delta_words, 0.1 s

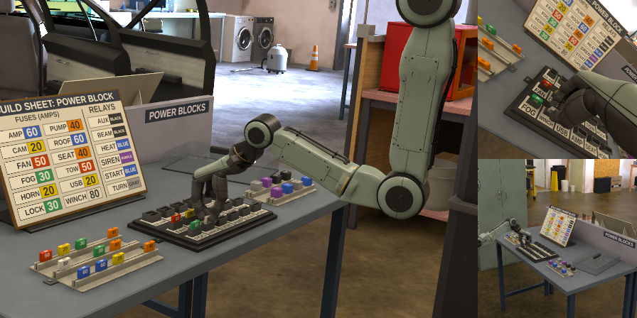R -31 559 1577, 0 100 0, -82 0 58, 7, tips 20 43 149, 31 68 150, 8 69 150, -13 48 80. Base. Camera 613, 2 25 97, 100 -8 0

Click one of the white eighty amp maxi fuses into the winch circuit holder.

R down 3 near 1 close 7t503526488i497485494m499485493r500500496 B500500500
